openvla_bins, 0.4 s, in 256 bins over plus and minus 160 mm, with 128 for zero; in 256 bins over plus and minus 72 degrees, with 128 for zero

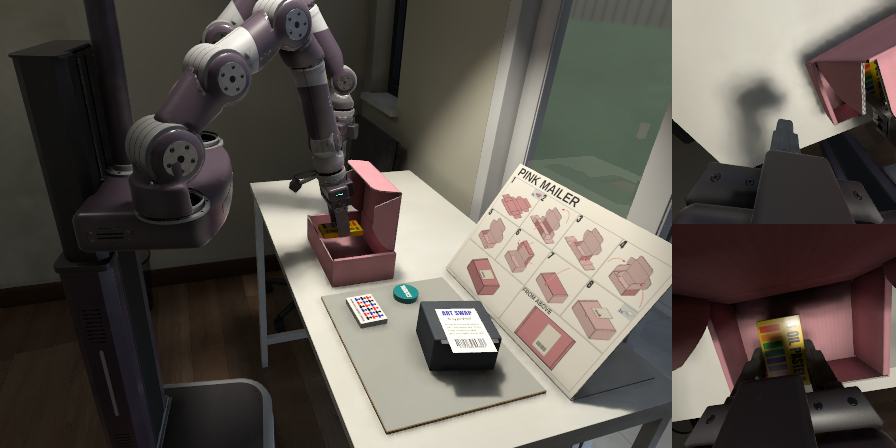R 11 4 1150, 16 86 49, 29 44 -85, 55. L 7 -164 1262, -4 88 47, -37 42 -83, 0. Base. Camera 1433, 4 -89 -46

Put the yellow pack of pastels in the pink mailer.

131 160 151 128 128 128 111 128 128 128 128 128 128 0 128 128 128
